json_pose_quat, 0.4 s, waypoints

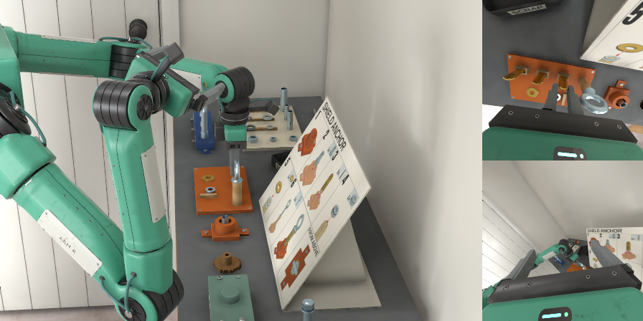R 415 -362 455, 75 65 -7, 57 -71 -42, 110. L 618 -60 79, 0 0 -100, -30 -95 0, 18. Camera -7 -1615 951, 34 82 -45, 92 -38 0
{"right": {"position": [0.415, -0.362, 0.455], "rotation": [0.370, -0.724, -0.103, -0.573], "gripper": 0.110}, "left": {"position": [0.618, -0.060, 0.079], "rotation": [0.000, 0.988, -0.152, -0.001], "gripper": 0.018}}

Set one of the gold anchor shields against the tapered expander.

{"right": {"rotation": [0.369, -0.724, -0.104, -0.573]}, "left": {"position": [0.611, -0.067, 0.186], "rotation": [0.001, 0.986, -0.169, 0.000], "gripper": 0.015}}
